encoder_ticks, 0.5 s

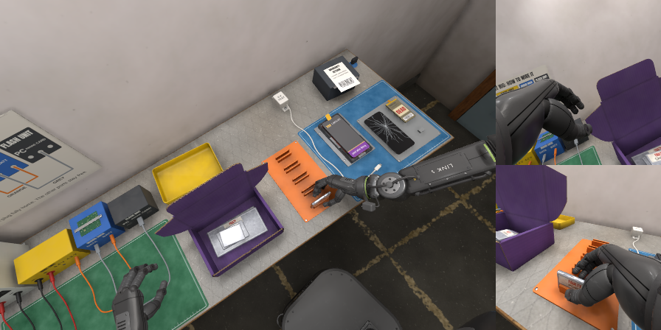R joints 36 68 -90 110 -42 -19 152, 410 -203 42, 11 61 -79, 99 -7 9, 27, tips 12 20 105, 18 59 105, 3 59 105, -10 60 102, -23 61 92. L joints 34 79 -52 123 27 -14 71, 507 225 270, 37 -50 -78, -85 16 -50, 27, tips 13 -20 105, 18 -59 106, 3 -59 105, -10 -60 102, -23 -62 92. Torso joints 830. Base. Camera 341 44 808, 37 -20 -91, -67 -73 -11
2454,2825,1028,3298,1570,1829,3778,27,12,20,105,18,59,105,3,59,105,-10,60,102,-23,61,92,2430,2947,1460,3443,2351,1893,2859,27,13,-20,105,18,-59,106,3,-59,105,-10,-60,102,-23,-62,92,830,0,0,2048

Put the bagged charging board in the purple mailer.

2454,2822,1026,3297,1572,1825,3775,25,12,21,105,18,58,105,3,58,106,-10,59,102,-23,60,92,2430,2947,1461,3444,2350,1893,2859,27,12,-19,105,18,-59,106,3,-60,106,-10,-60,102,-23,-61,92,830,0,0,2048
